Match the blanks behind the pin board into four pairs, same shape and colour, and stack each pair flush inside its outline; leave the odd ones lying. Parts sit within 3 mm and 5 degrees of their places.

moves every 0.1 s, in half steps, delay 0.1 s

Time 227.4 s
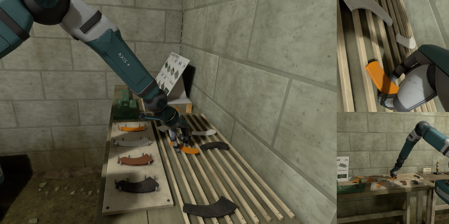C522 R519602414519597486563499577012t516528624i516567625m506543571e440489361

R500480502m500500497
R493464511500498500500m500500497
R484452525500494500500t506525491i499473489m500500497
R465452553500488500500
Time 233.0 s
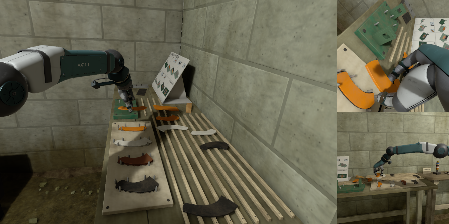C522 R466578446529596501495501600013t518528624i518566625m506545563e428528333

Rt504527490
hold
hold
hold
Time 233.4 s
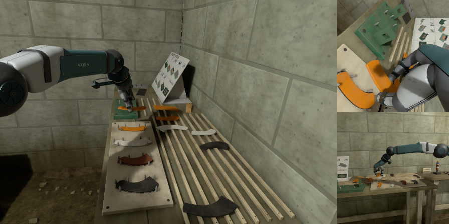C522 R466578446529596501495501600013t519528624i518566625m506545563e428528333

R500516498504502499500
R499532496508504500500
R500544492510504500500
R499548494511504498500
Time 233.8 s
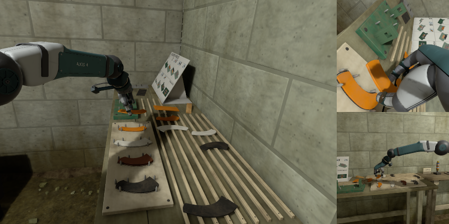C522 R466582446529596504497497600013t519528624i518566625m506545563e428522332

R499548496
R499546498
R500542500
R500538500500500500500
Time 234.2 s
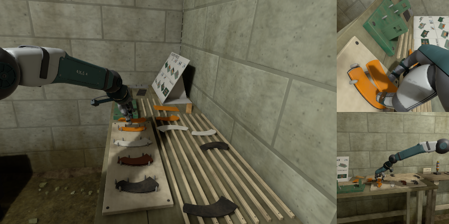C522 R466592445529595507498493600013t519528624i518566625m506545563e427520331

R500530500
R500524500
R500520500
R500514500
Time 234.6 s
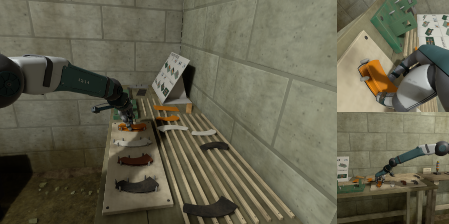C522 R466598445529595507498493600013t519528624i518566625m506545563e428524332

hold
hold
R500506500t502521494i501479493
Rt501507498i500493498
Rt500499500i500501500
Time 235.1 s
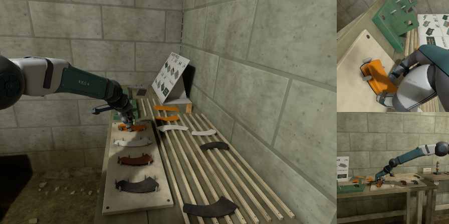C522 R466599445529595507498493600013t519527624i518566625m506545563e428524332

Rt500497500i500503500
Rt501495500i501504500
hold
hold
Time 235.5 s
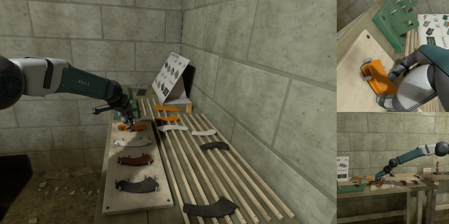C522 R466599445529595507498493600017t518526624i518570626m506545563e428524332

R500504500t501495501i500499500
R500502500t501495501
R500492500t502494501
R500478500
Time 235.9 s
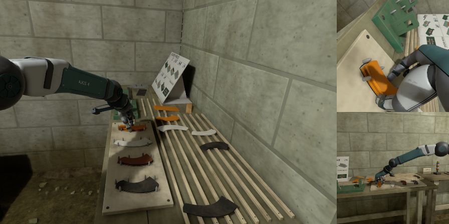C522 R466599445529595507498493600019t518523624i519570626m506545563e428525332

R500464500t500497500i499501500m500499502
R500460500t497500500i498501500m500499506
R500474500t496501500i497502500
Rt497502500m500500506
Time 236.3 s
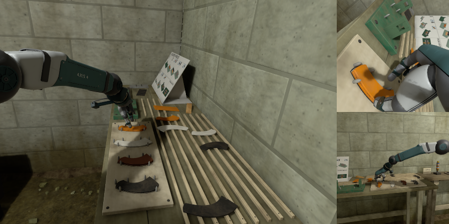C522 R466592445529595507498493600023t518520624i517571626m506544566e428521332

Rm500500506
Rt499501500
hold
Rt499497501i499505501
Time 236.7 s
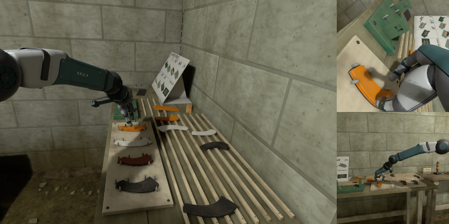C522 R466592445529595507498493600022t516521624i516572626m506544573e428521332

Rt499487502i499516502m500500501
Rt500475500i500525500
Rt500472498i500525498
Rt500478497i501519496
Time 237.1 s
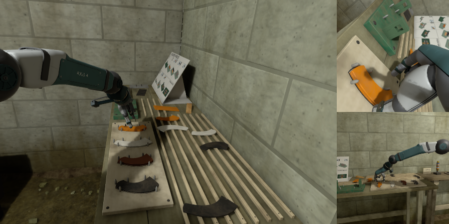C522 R466592445529595507498493600048t515505626i515591627m506544574e428521332

hold
hold
hold
hold
R512500484503508505500t500505501i499495500
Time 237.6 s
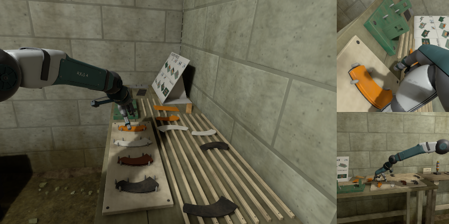C522 R466592445529595507498493600070t515488623i515601625m506544574e428521332

R526502467506516508500t500511501i499489500
R542502446509524513500t500514501i500490500
R553504433512532517500t500512498
R568504415515542522500t500511492i500493489
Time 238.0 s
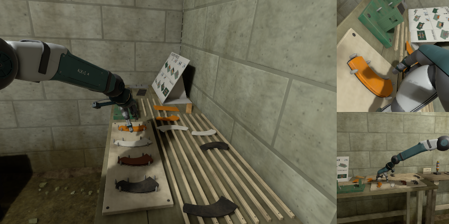C522 R471592439525596508508489599055t515498624i515591626m506544574e429514328

R579506404517546525500t500513484i500490483
R582506398518548527500t501511484i501490483
R582506398518550527500t501508493i501496496
R584506397521550526500t500510496i501492498m500500498
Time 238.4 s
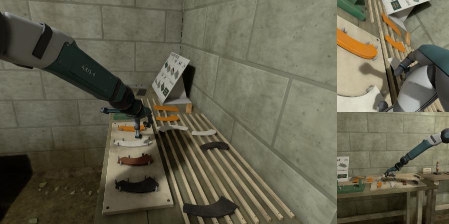C522 R485593421512598514541482589033t516514611i515579611m506544574e435501319

R584506397521550524500t499501500i500498499m499500500
R584508397523550524500t500508498i501490494m500500498
R584508397523550522500t502517493i503483491m500500497
R584506397526550521500t501498498i500503499m500500501
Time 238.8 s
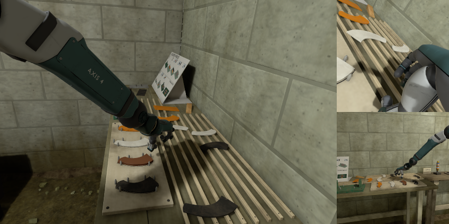C522 R502595401501596528573480565024t515520608i516573608m506544573e442494310

R582506396526550521500
R582506396528548521500m500500502
R582508396528548519500i499505501m500500501
R582508396529548517500
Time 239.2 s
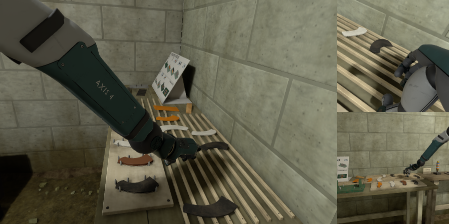C522 R518595381500589546594484531025t517520606i516575607m506544574e449492301

R580508398529546517500
R571506410527542515500
R561504424524536512500
R547504441517526508500
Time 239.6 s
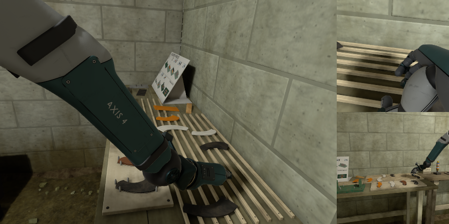C522 R535596362507578563600494496027t517518606i516576607m506544574e456492294

R533504457511518505500
R518502476508510502500
hold
hold
